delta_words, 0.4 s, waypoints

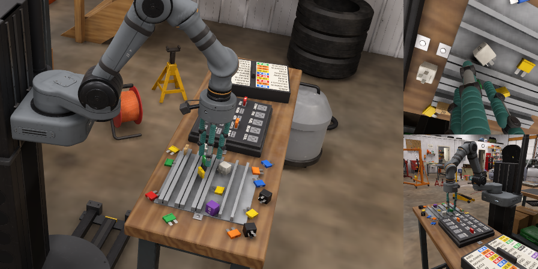R 119 884 1219, 0 100 -1, 78 0 -62, 44. Base. Camera 927, 6 55 83, 99 -11 0

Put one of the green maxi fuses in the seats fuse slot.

R down 1 tipaway 0 close 22 B500500500
